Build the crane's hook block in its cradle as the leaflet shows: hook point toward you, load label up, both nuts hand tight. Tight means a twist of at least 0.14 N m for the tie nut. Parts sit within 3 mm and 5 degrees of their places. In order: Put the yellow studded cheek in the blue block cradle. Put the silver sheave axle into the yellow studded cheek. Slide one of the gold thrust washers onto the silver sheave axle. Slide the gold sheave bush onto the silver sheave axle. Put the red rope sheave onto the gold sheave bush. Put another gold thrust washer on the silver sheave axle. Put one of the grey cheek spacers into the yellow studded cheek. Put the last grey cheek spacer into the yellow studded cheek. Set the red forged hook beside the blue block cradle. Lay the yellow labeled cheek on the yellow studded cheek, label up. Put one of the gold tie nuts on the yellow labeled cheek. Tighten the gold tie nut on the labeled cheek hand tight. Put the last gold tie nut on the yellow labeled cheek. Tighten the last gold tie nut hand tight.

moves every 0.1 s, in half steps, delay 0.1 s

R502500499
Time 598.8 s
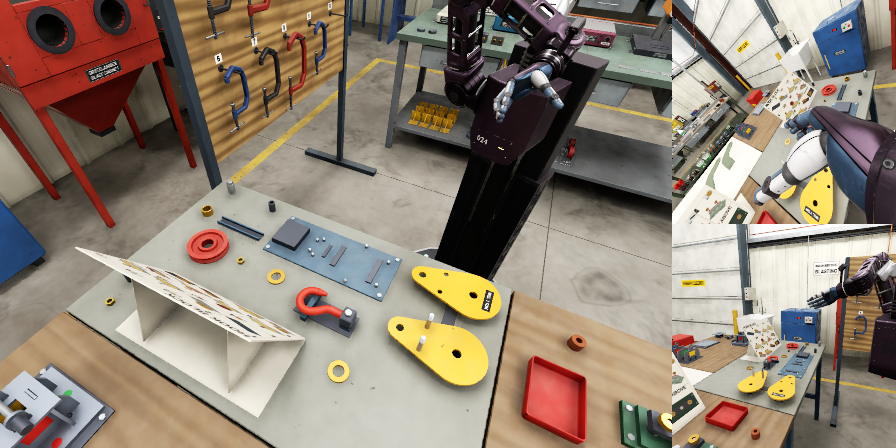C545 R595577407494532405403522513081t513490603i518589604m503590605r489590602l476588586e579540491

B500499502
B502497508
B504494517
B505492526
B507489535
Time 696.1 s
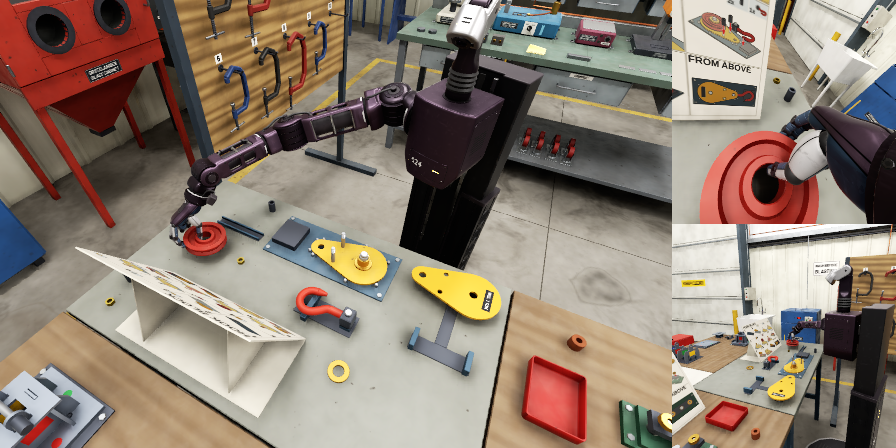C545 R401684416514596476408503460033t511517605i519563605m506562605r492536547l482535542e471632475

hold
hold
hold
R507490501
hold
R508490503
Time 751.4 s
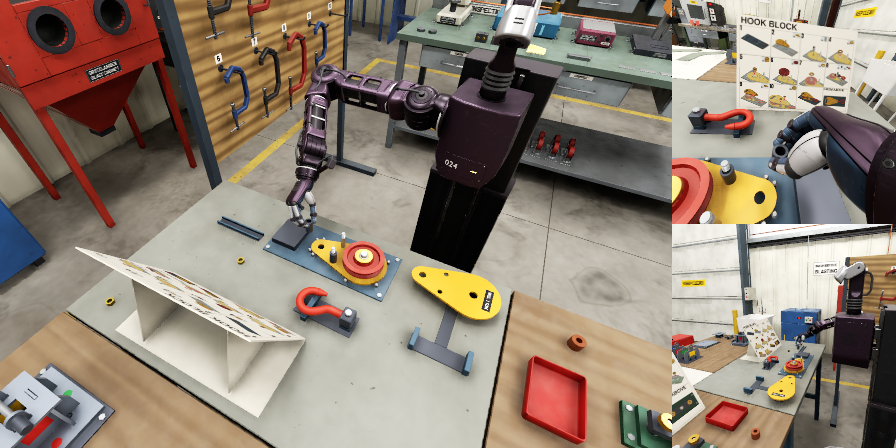C545 R489666419536584459427497431013t513525605i520549605m504550605r491536547l482535543e498611518

R584506487502468504500
R571510487501476502500
R550508494
R531506501500494500500
R517504503
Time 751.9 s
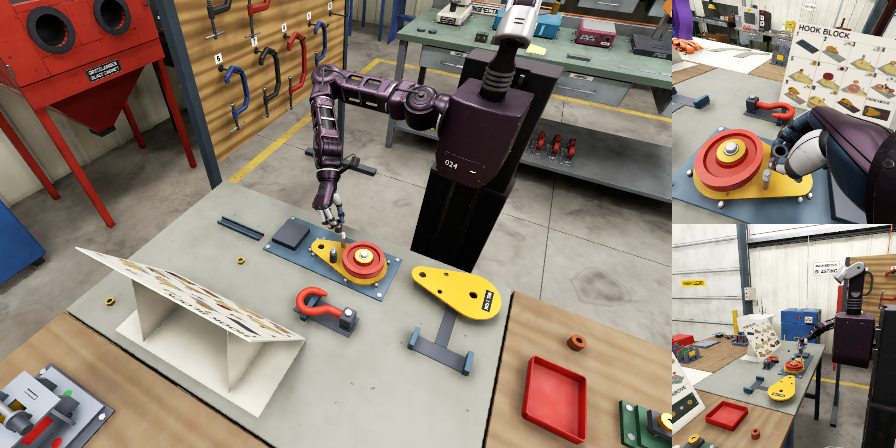C545 R506667418542585467443496418013t513525605i520549605m504550605r491536547l482535543e497613516

hold
hold
R502500499
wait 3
Rt500516495
R501502497
hold
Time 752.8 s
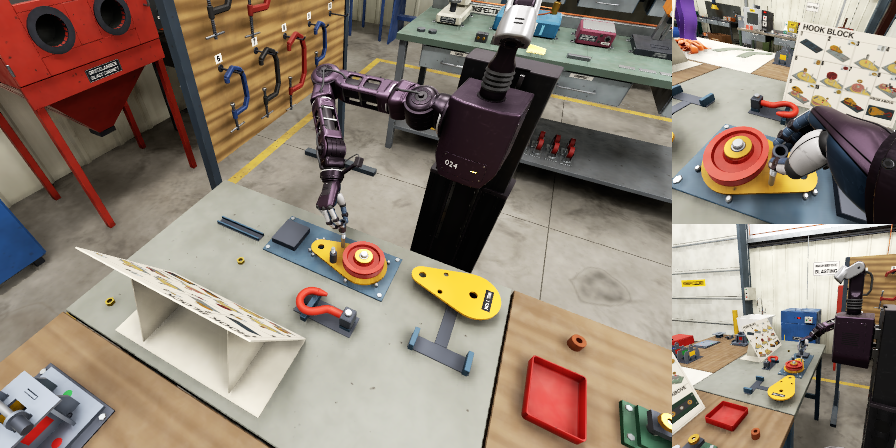C545 R507668418542585468444496417013t513525605i520549605m504550605r491536547l482535543e497613516

hold
hold
R505498497502500499500
R510498498504502498500
R508504498
R504510500
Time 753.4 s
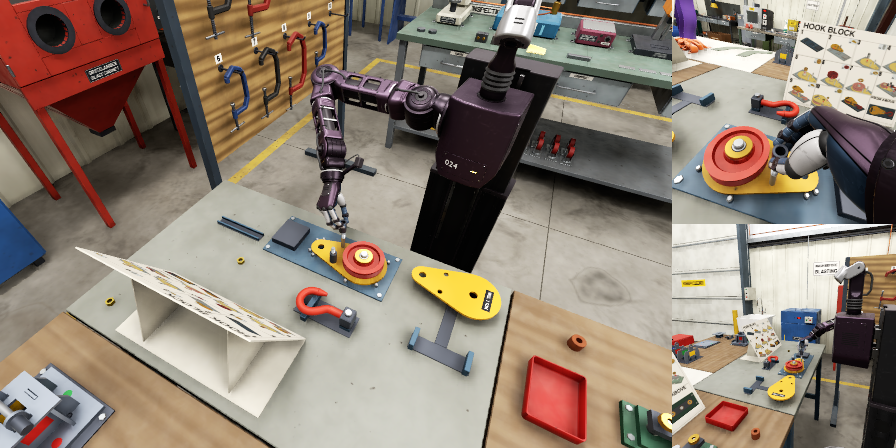C545 R508668418542585469443498418013t513525605i520549605m504550605r491536547l482535543e497613516

R502512499
R502508499t499514496i499496499m501490495
R502508499t498512496i499497499m501491496
R504508498
R504508498
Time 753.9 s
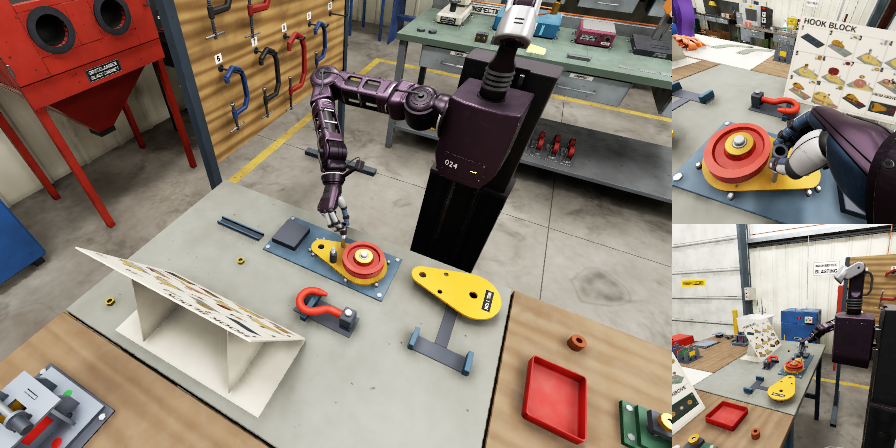C545 R508671419542585469443498418013t512524605i520549605m506551606r491536547l482535543e497614515

R502508499t501513497i499498499m499491496
hold
hold
hold
R501518497
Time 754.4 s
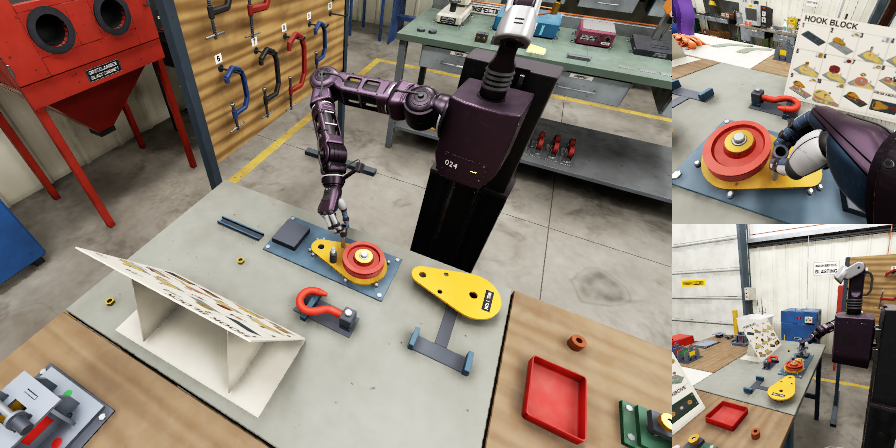C545 R509672419543585469443498418013t512524605i519550605m505551606r491536547l482535543e496614515

R501536497
R502546499
R504542498
R502530499
R502518499
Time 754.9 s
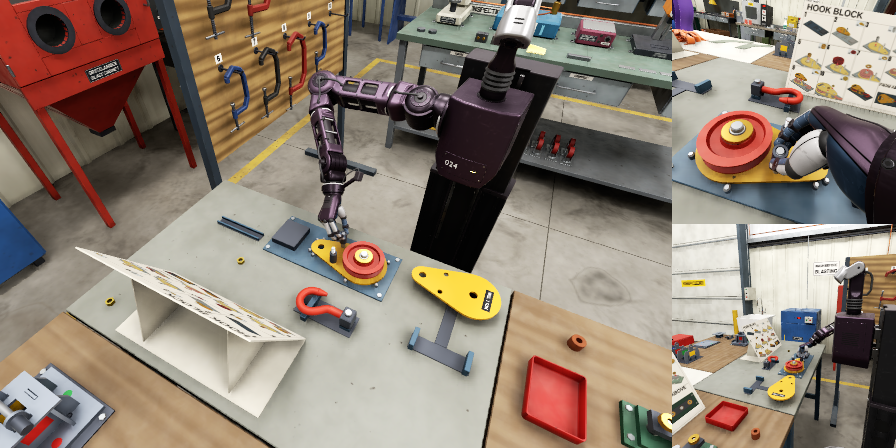C545 R509681418543585469443498418013t512524605i519550605m505551606r491536547l482535543e495617512

R502512499500500500500
R502510499
R502506499
hold
hold
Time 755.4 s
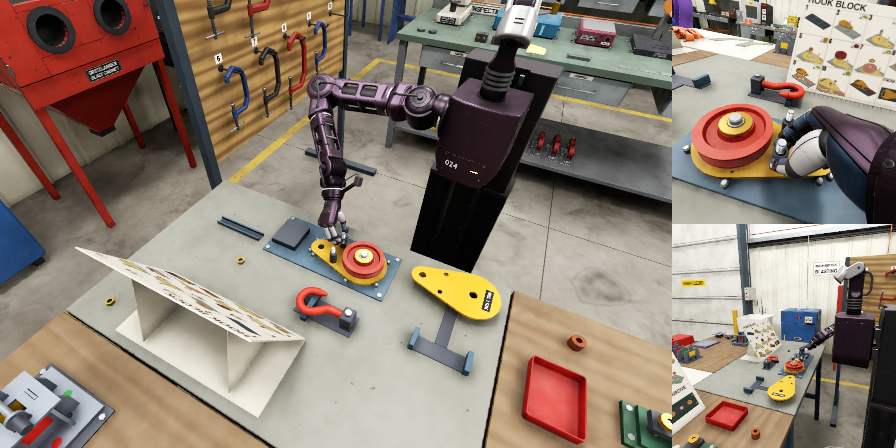C545 R508684418543585469443498418013t512524605i519550605m505551606r491536547l482535543e495618511

Rt501509498i500498500m500493497
Rt500503499i500499500m500497499
Rt500499500i500501500m500501500
Rt500497500i500503500m500503500
Rt500496500i500505500m500505500
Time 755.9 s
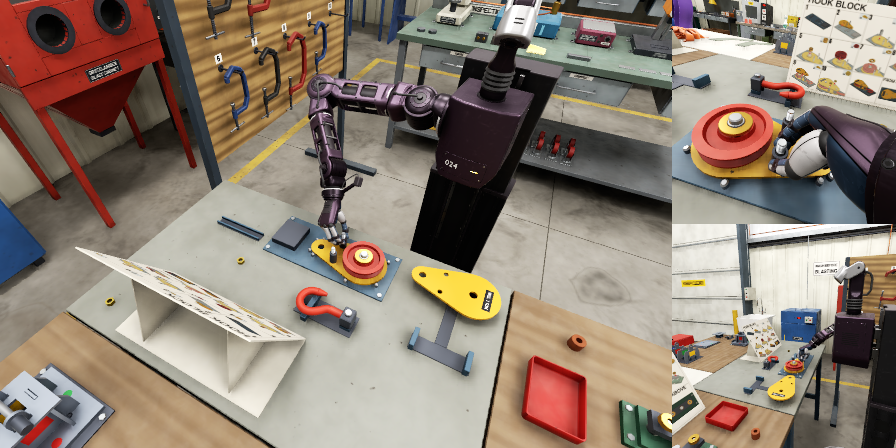C545 R509684418543585469443498418017t512522605i519551605m505553606r491536547l482535543e495618511

Rt500489499i500512500m500513499r500499503l500499503
Rt500493499m500510499
Rt501496500r500499505l501498505
Ri500503500l500500503
Rl500500502
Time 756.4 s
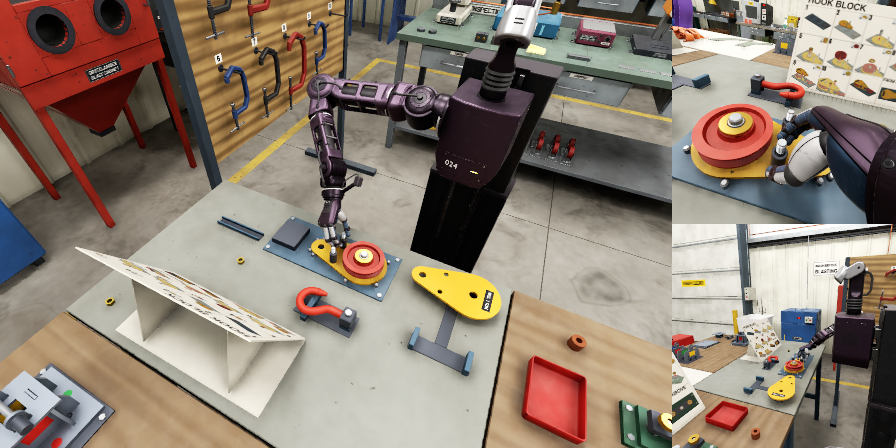C545 R509684418543585469443498418037t512514605i519563605m506564605r491534552l482533548e495618511

Rt500501500r500500502l500500501
Rl501500501
R502498499r500500502
R502492499l501500501
R502484499
R502470499r500500501
R502458499
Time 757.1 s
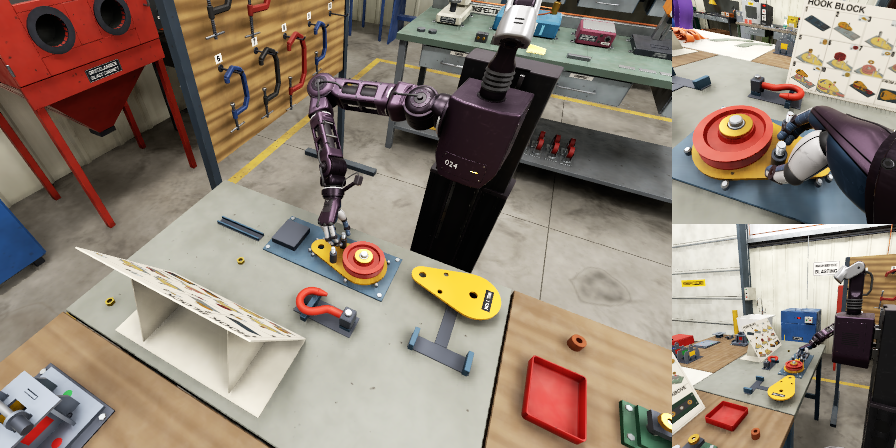C545 R509681418543585469443498418037t513514605i519564605m506564605r491534555l482533549e495617512

R502452499r500499501
R502452499
R504460498
R504472498
hold
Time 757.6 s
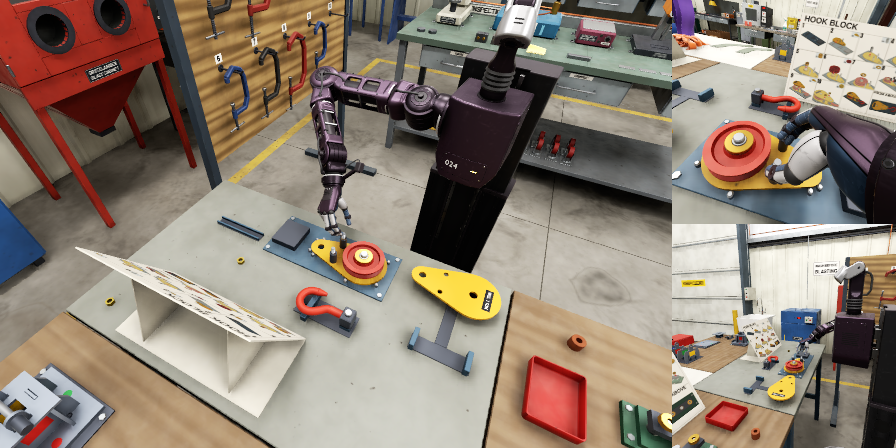C545 R509670419543585469443498418037t513514605i519564605m506564605r491534556l482533550e497613515

R501494497
hold
hold
hold
R497498475499496503500
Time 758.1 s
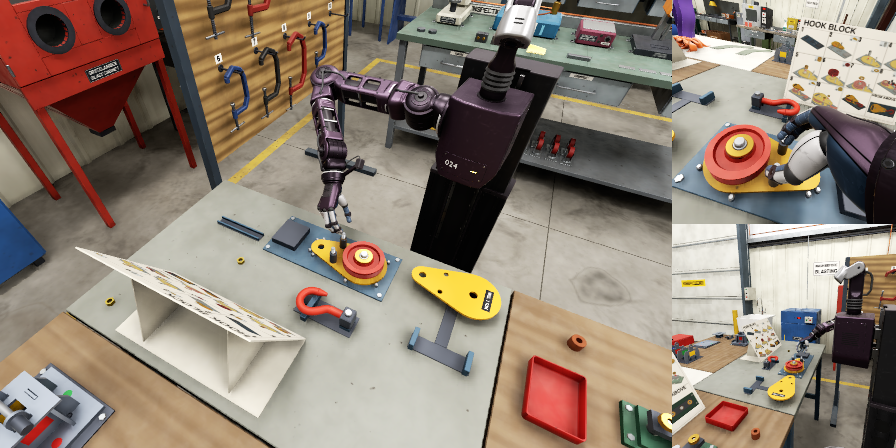C545 R508669418543585469443498418037t513514605i519564605m506564605r491534556l482533550e497613515

R489494448500490509500
R483490420501478517500e464526431
R478490404500468524500e462526409
R475492395496462530500e464518400
R477496394495460531500e472516396
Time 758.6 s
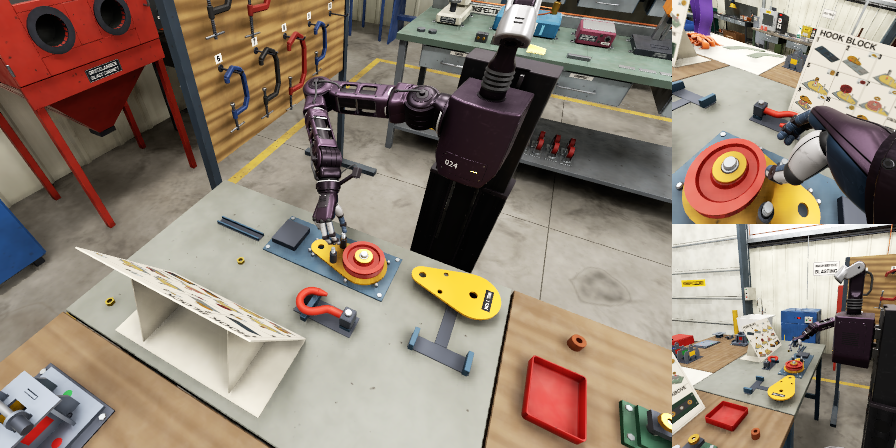C545 R504668402536590476460491409037t513514605i519564605m506564605r491533556l482533550e489619496

R478498396492460530500e481516401
R477506398490460531500
R477516403487460530500
R479524408484462527500
R482528423485472520500
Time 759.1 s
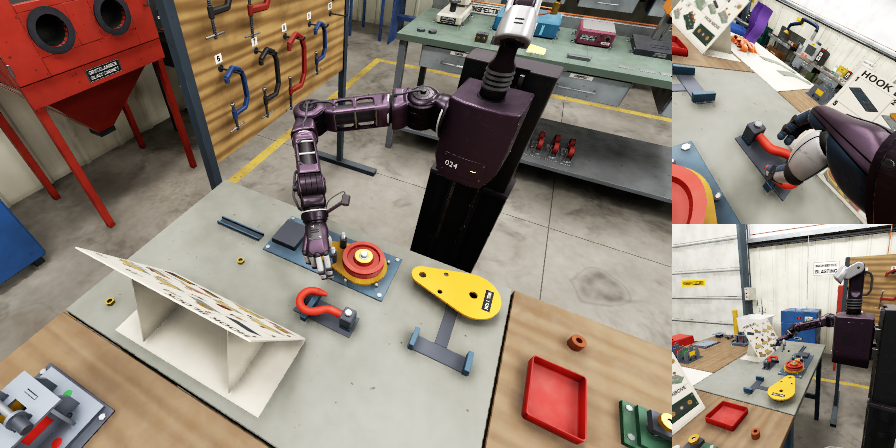C545 R497670375520596479499478402037t513514605i519564605m506564605r491533556l482533550e486624471

R485528439489480514500
R490520460493490510500
R495514476
R499506487
R500504496500500500500
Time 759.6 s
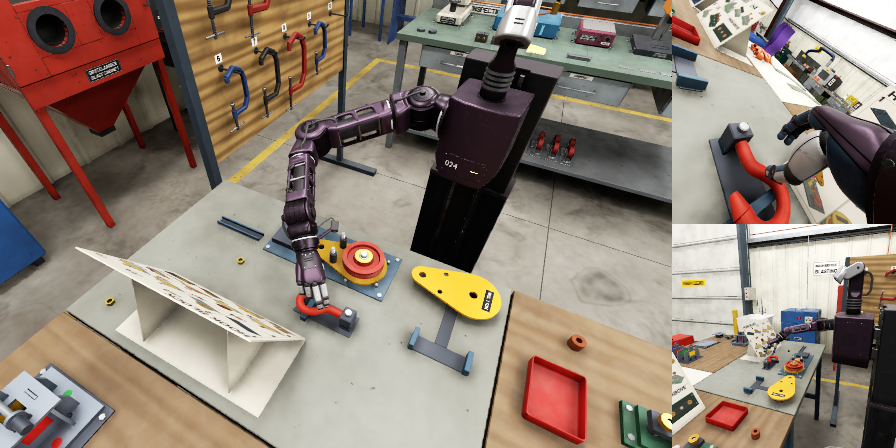C545 R494675363514596474514472405037t513514605i519564605m506564605r491533556l482533550e488630461

hold
hold
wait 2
R503498501
R503498503
hold
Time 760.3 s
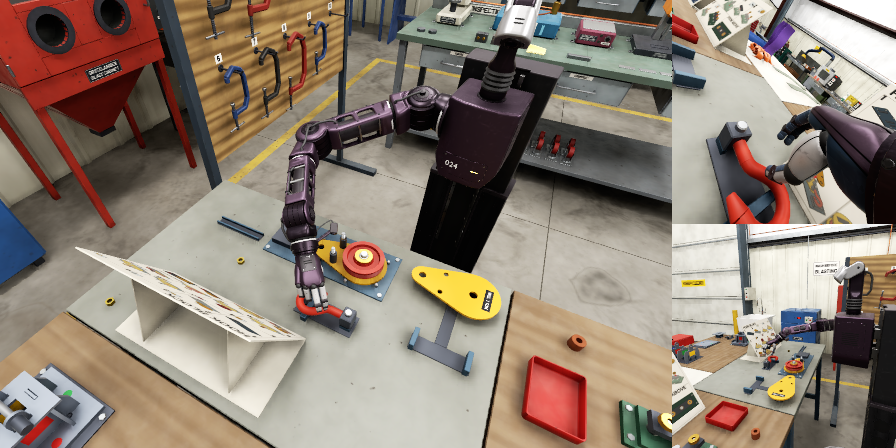C545 R494675363515596474514472405037t513514605i519564605m506564605r491533556l482533550e488630461

hold
R503498501
hold
R503500501
R504512500
R505524502500502500500
R505530502
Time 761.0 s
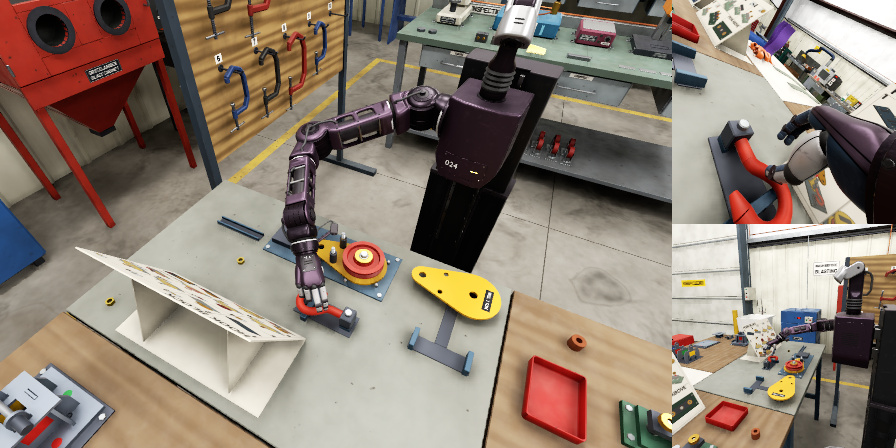C545 R494678363515596475513473405037t513514605i519564605m506564605r491533556l482533550e489631461

R505530502499502503500
R505534502
R505536502
R503530501e504512494
R502516499
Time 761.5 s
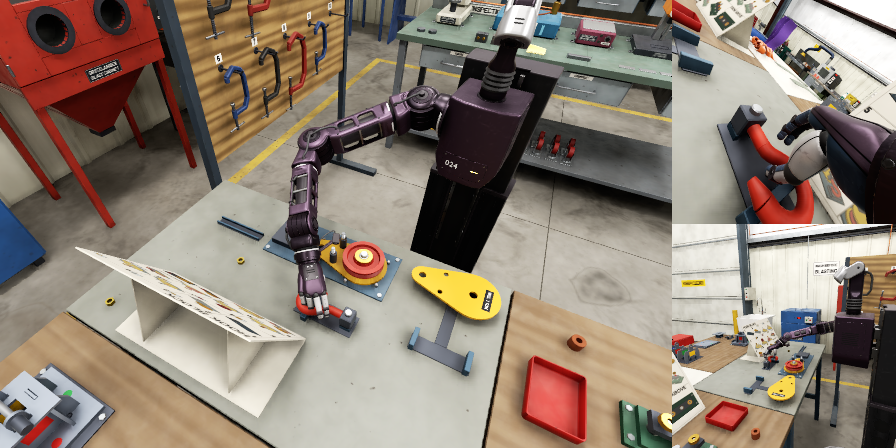C545 R494687363513596474513472405037t513514605i519564605m506564605r491533556l482533550e490635460

R502504499500500500500
hold
R503500501
hold
Rt500505500i500495500m500496500
hold
Rt500505500i500495500m500496500
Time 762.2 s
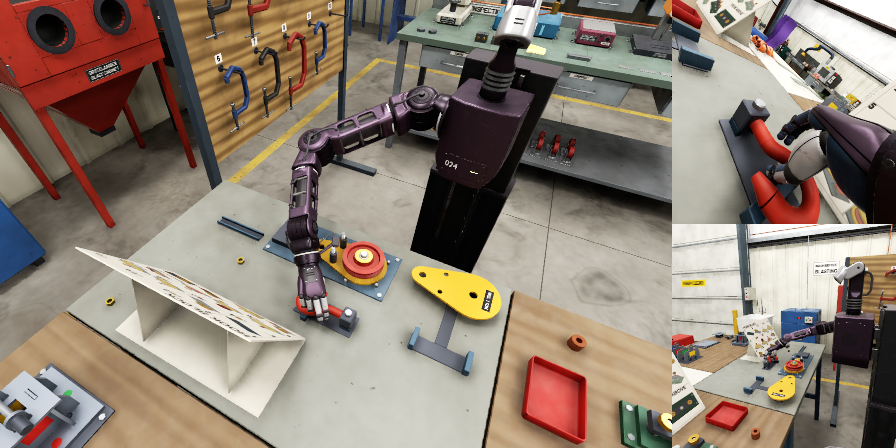C545 R494688363514596474513472405032t513517605i519561605m506562605r491533556l482533550e490635460

Rt500505500i500495500m500496500
Rt500505500i500495500m500496500
Rt500505500i500495500m500496500
Rt500505500i500495500m500496500
Rt500500499i500495500m500496500
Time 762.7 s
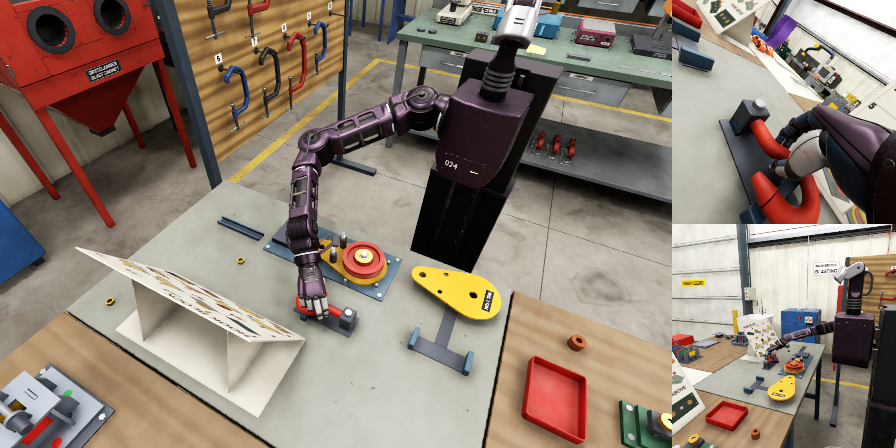C545 R494688363514596474513472405019t513523605i519553605m505556605r491533556l482533550e490635460

Ri500495500m500496500
R504498500t500502499i500499499m499500500
Rt502521494i499492497m499493497r500500499
Rt505537483i497484493m499486493r500500497l500500498
Rt507545472i496477488m499479488
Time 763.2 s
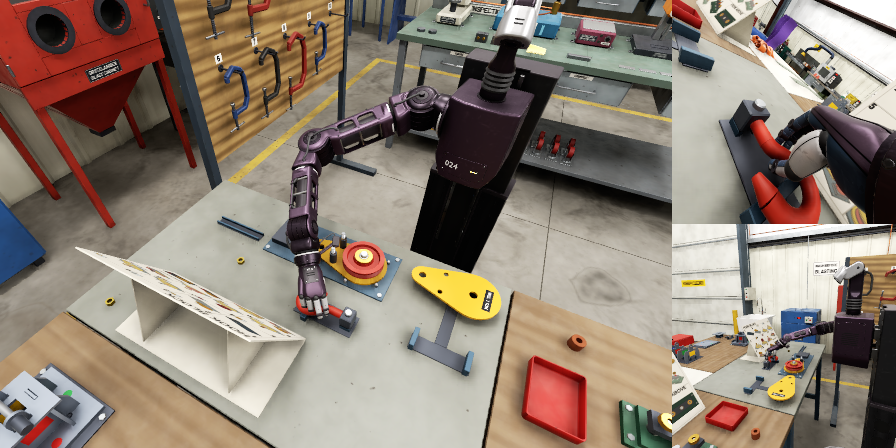C545 R494688363514596474513473405015t512525604i520551605m505553605r491534555l482533549e490635460

Rt507541475i497478489m499480489
Rt506537479i497479490m499482490r500500498l501500498
Rr500500498
Rr500500498l500500498
R503490501t506541474i495478489m495481489r500500498l500500498
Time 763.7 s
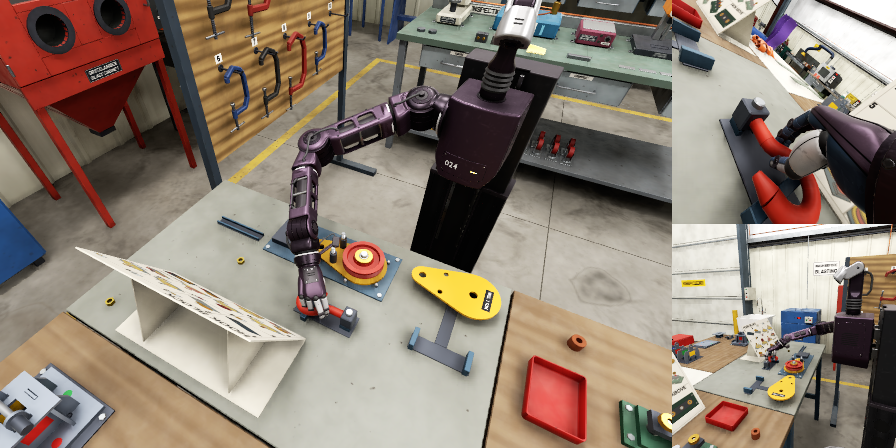C545 R494688363514596474513473405013t513526604i522550605m509552604r492533552l482533546e490635460

R504484500t507543472i494477488m495480488r500500498
R503478501r500501498l500501498
R503474501r500501498
R503466501
R503456501
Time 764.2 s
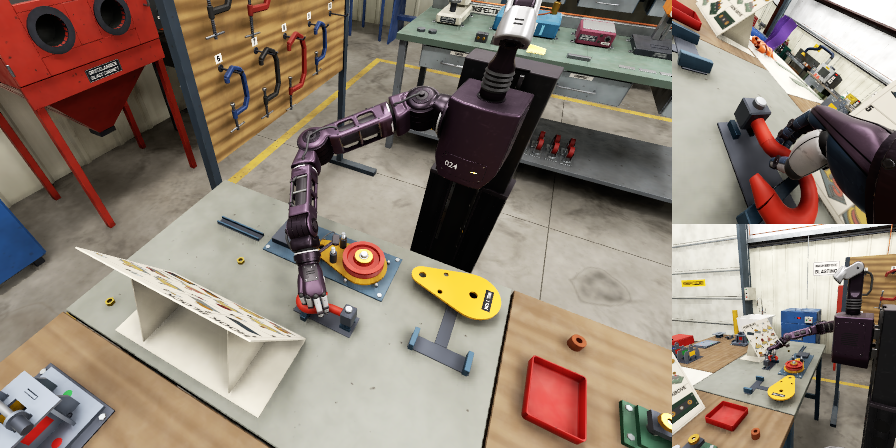C545 R495685363514596474513472405013t512525604i520550605m506552604r492534548l482534543e489633461

R503458501
R503468503
R503480503t508544471i496478489m498481490r500501499l500501499
hold
hold
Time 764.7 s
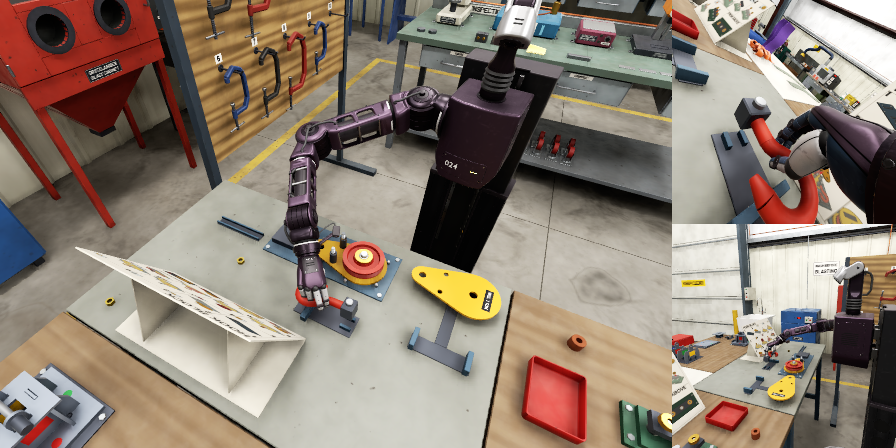C545 R495678363514596474513472405013t512525604i519550605m505552604r492535548l482535543e488630462

R503494501
hold
Rr500501500
R503492501
R503482503
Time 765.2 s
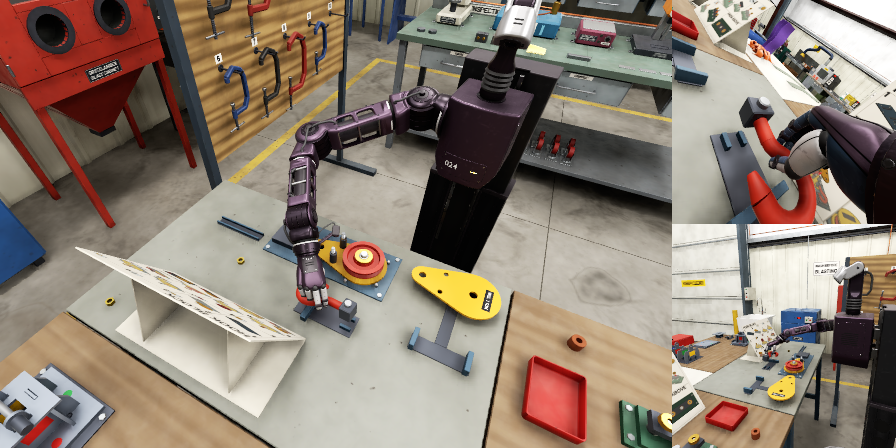C545 R494678363514596474513472405013t513525604i519550605m504551604r492536547l481535542e488630461

R502470504
R501458511503500501500
R498452523
R492450544503500501500
R485458562505498502500e490472555
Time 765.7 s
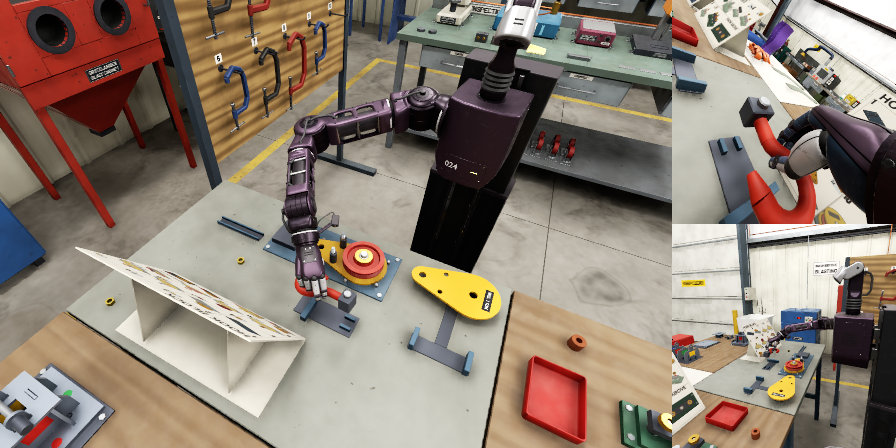C545 R493669368513596475513474404013t513525604i519550605m504551604r492536547l481535542e487626466

R478470581507498501500e493474570
R477482592507498501500e498482580
R477490597507498501500e502484581
R475492598507496501500e507482583
R474496600510496502500
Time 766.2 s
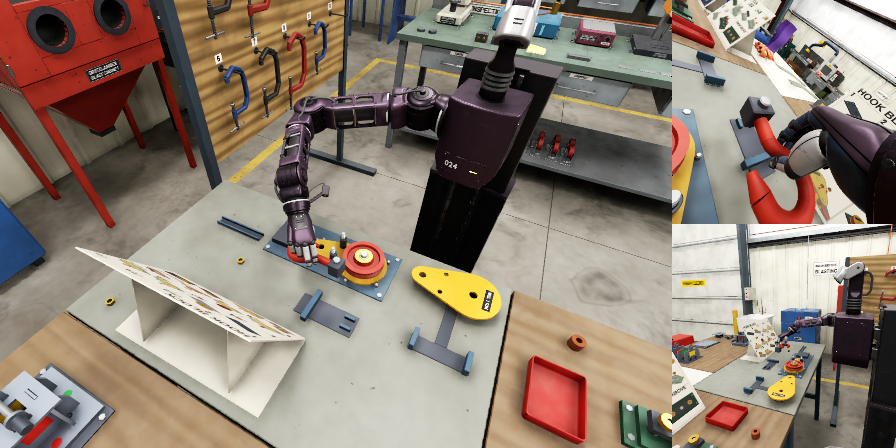C545 R486666391512597481515479403013t513525604i518550605m504551604r492536547l481535542e486621486

R476496600510498502500t506544471m500483491
R476498600508498503500
R475504598507496501500
R476522591507498501500
R480542580509498500500
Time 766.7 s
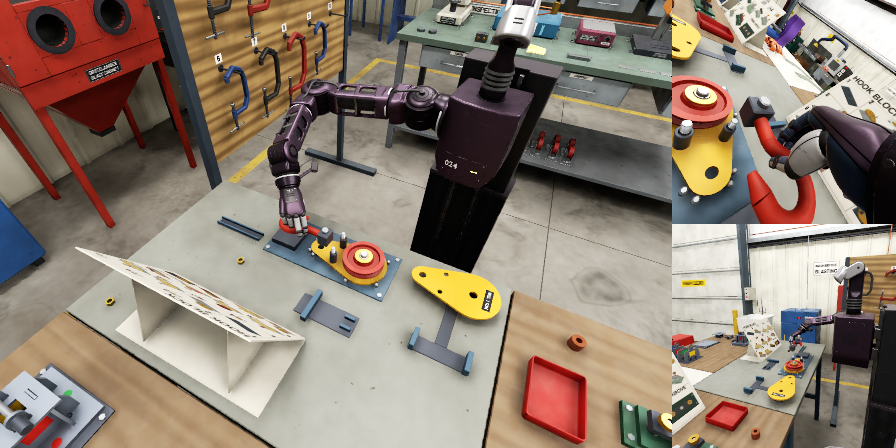C545 R479668415511598487517485403013t513525604i519550605m504551604r492536547l481535542e491617504

R487554557507498501500
R493558532505498502500
R500546513
R502528504
R503510501
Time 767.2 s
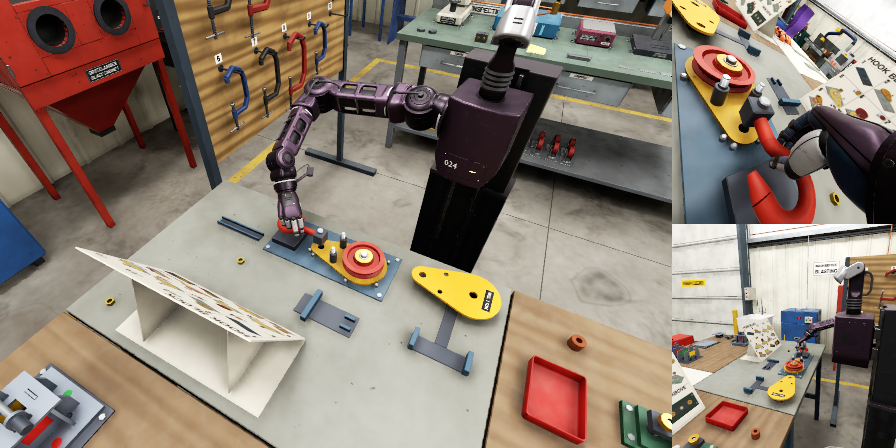C545 R477682424511599490519488402013t513525604i519550605m504551604r492536547l481535542e492618506

hold
hold
Rt505544471
R502494499
hold
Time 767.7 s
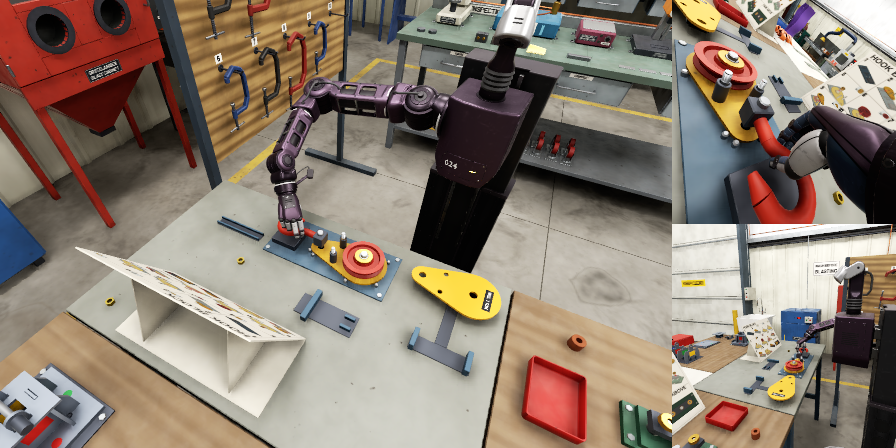C545 R477682424511599490518488402013t511526604i518550605m504551604r492536547l481535542e492619506

hold
R506500499502500504500
R509504500501498506500
R507506501
R503504501
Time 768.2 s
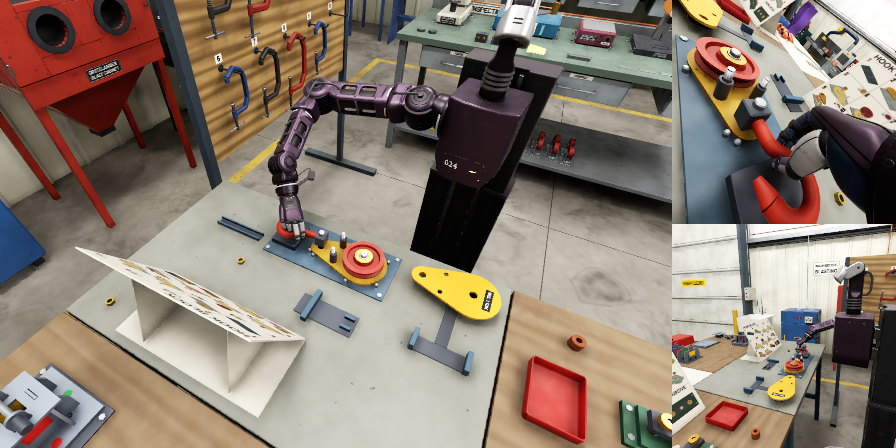C545 R477684424508599490520489403013t510526604i519550605m504552604r492536547l481535542e492619506

R502502499
R504502498
R504502500
R503502501
Rt509543472m500480489
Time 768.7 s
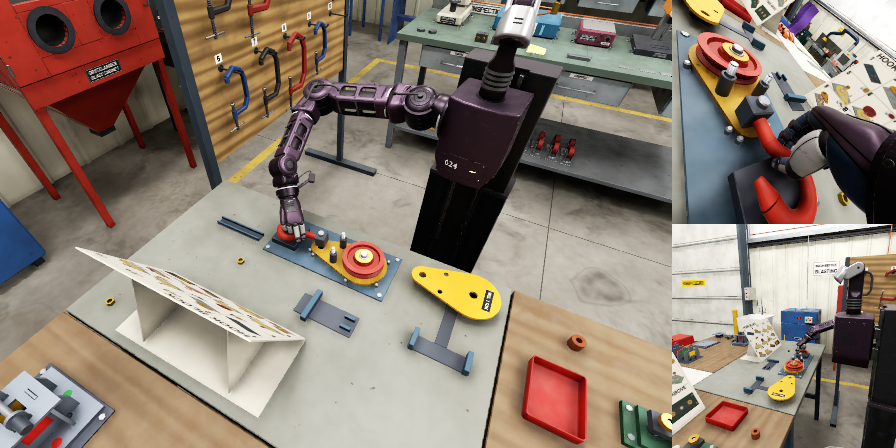C545 R477686424508599490520489403012t510526604i519550605m504552604r492536547l481535542e492620506

hold
hold
R501494502
hold
R500494500
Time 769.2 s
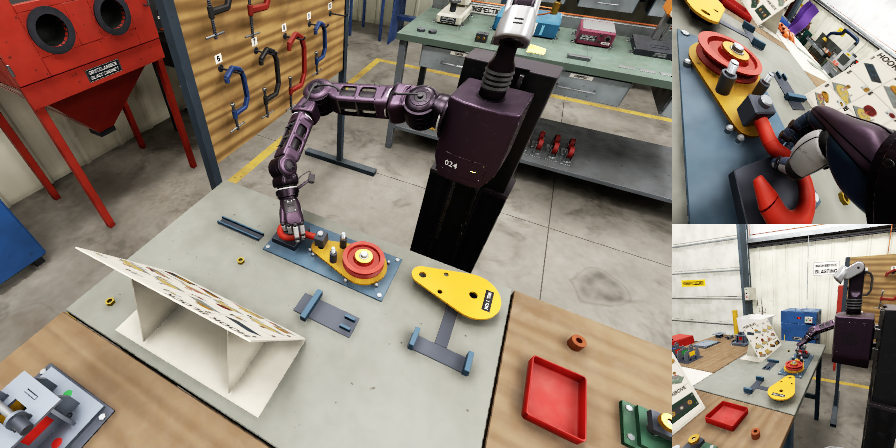C545 R477686424508599490520489403012t510526604i518550605m503552604r492536547l481535542e492620506

R501494497
R505494496
hold
R508494498
R507494501
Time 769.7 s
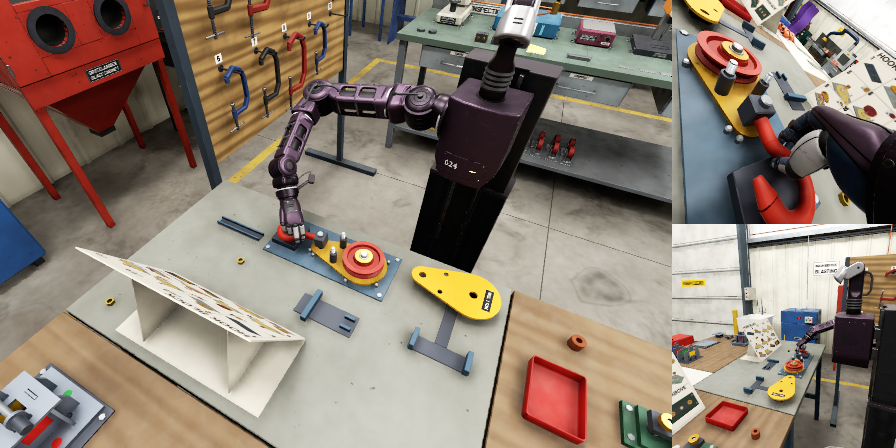C545 R478686423508599490520489403012t510526604i518550605m503552604r492536547l481535542e492620505

R506496504
R503496505
R500494504
R499494503
R498494501t509543471
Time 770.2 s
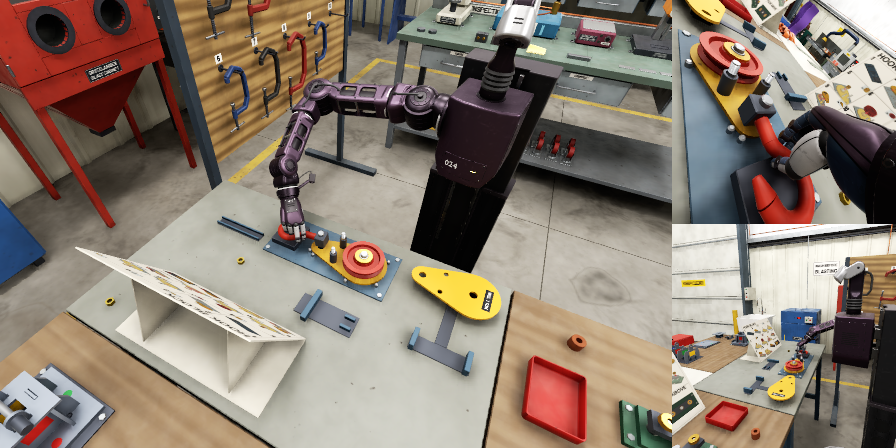C545 R477686424508599490520489403012t510526604i518550605m503552604r492536547l481535542e492619506

R499494498
hold
R505494497
hold
hold
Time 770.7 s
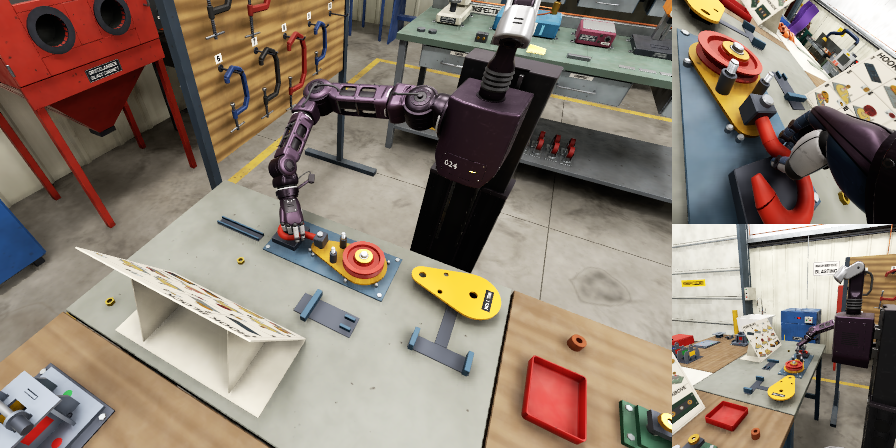C545 R477686424508599490520489403012t511526604i518550605m503552604r492536547l481535542e492620506

hold
R502486499
R502478499
R502474499
R503476501
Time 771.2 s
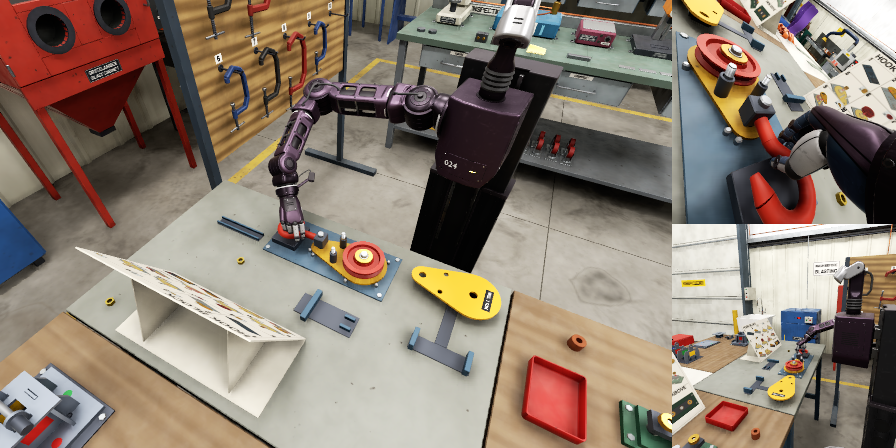C545 R477684424508599490520489403012t512526604i518550605m503552604r492536547l481535542e492619506

R503482501
R503488501
hold
hold
R505494502503506507500
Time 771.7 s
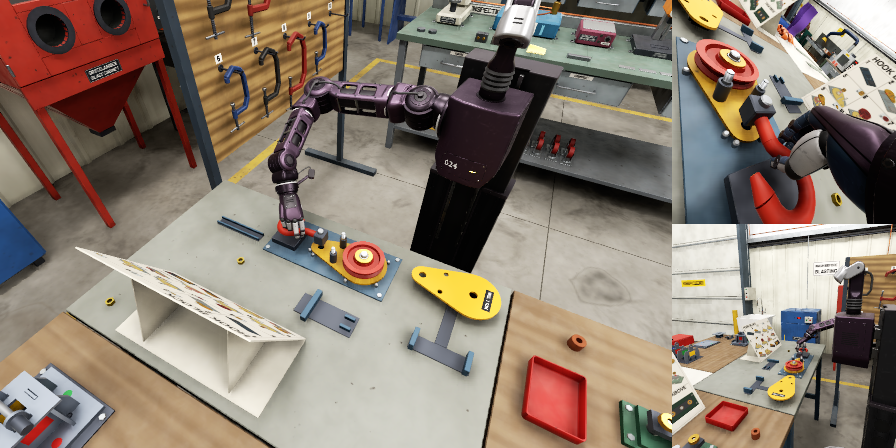C545 R477682424508599490520489403012t512526604i518550605m503552604r492536547l481535542e492618507

R507494501503510512500t507543472i497477488
R507492501502508510500
R504492500501504506500
R503494501
hold
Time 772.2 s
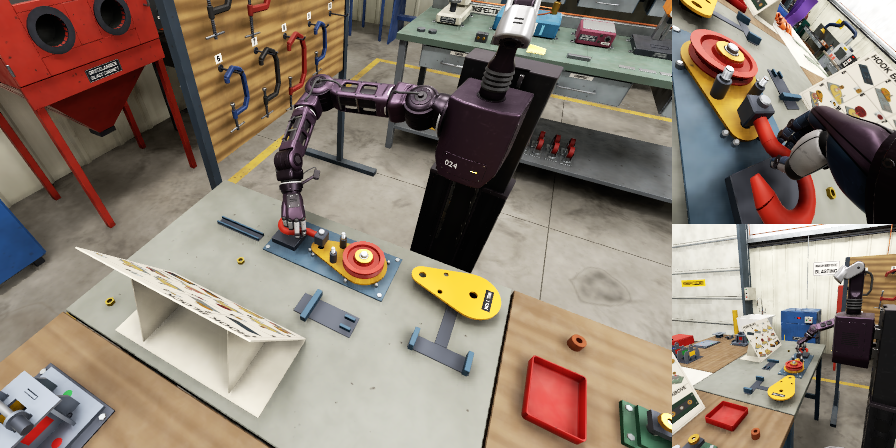C545 R478682424501600492515491401012t512526604i520550605m503552604r492536547l481535542e493617508

hold
hold
R502494499500502500500
R502496499499502498500
R502502499501502497500
R504506498
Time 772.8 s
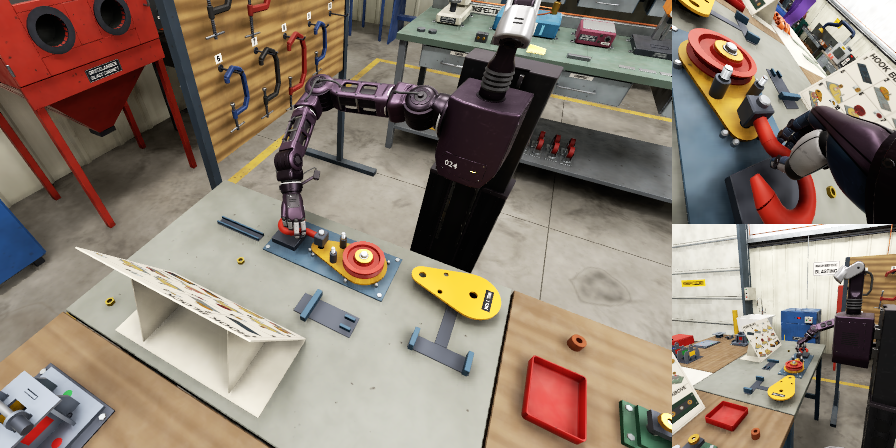C545 R478683424503600491514491401012t512526604i520550605m503552604r492536547l481535542e493618508

R504506498
R503504501
R503502501
R503502501
R504502498
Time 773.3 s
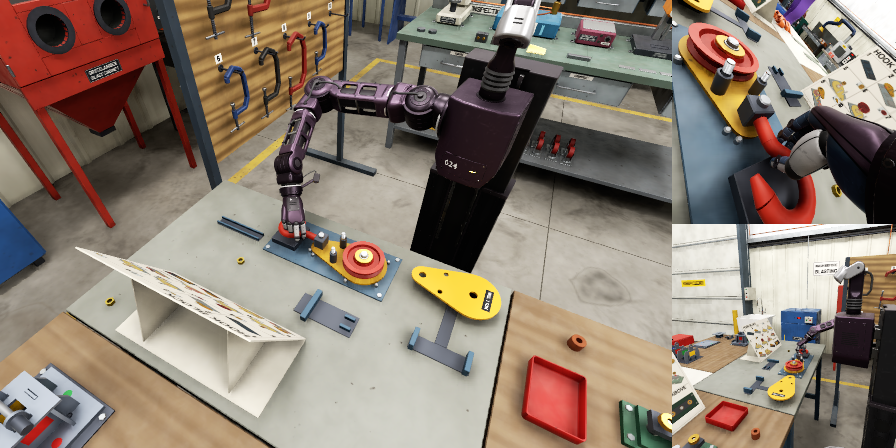C545 R478686424503600492513491401012t512526604i520550605m503552604r492536547l481535542e493618507

R504502498i496476488
hold
R503496501
hold
hold
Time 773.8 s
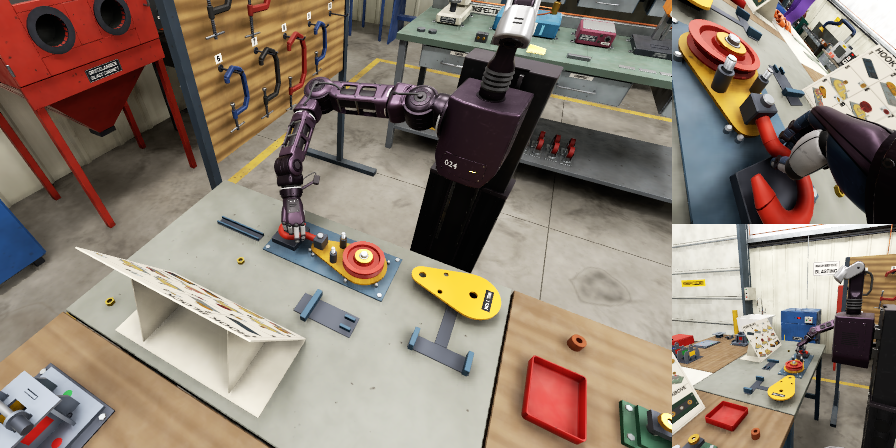C545 R477687424503600492514491401012t511526604i518550605m503552604r492536547l481535542e493619507

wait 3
R504494498
hold
hold
R501492502
R498492501
R499494498
R502494495
R505494496
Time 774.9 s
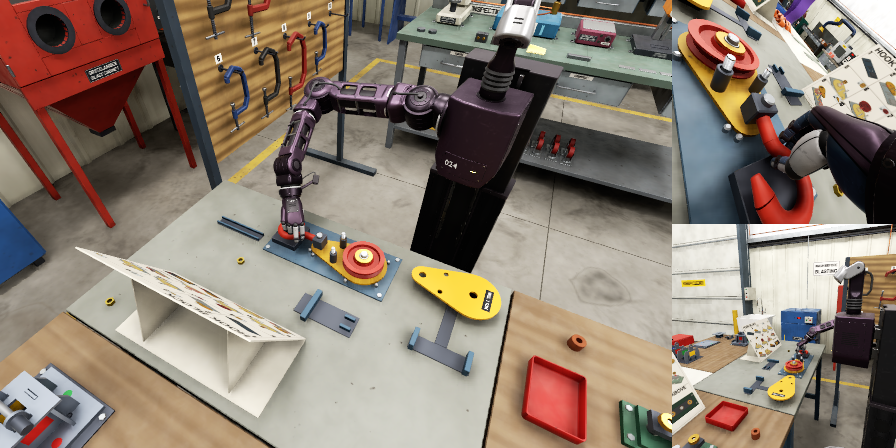C545 R477687424503600492514491401012t511526604i518550605m503552604r492536547l481535542e492619507

R507494497
R508494498
R508494503
R507494506
R503494507
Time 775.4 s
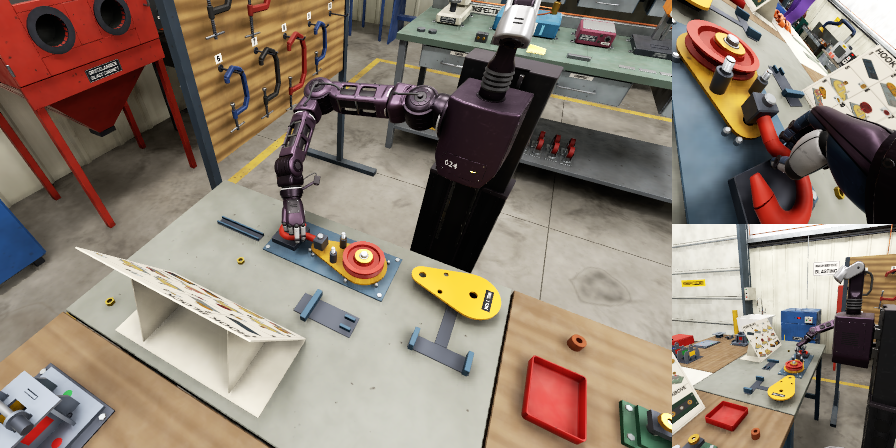C545 R478686423503600492514491401012t512526604i518550605m503551604r492536547l481535542e493619507

R500494504
R497494503
R498494501
R499494498
R503494497
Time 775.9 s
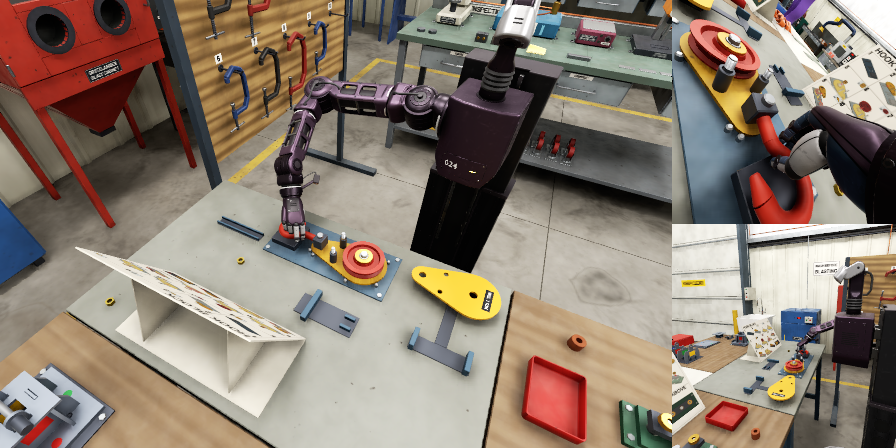C545 R477687424503600492514491401012t512526604i518550605m503551604r492536547l481535542e493619507

R505494496
R505494497
hold
hold
hold
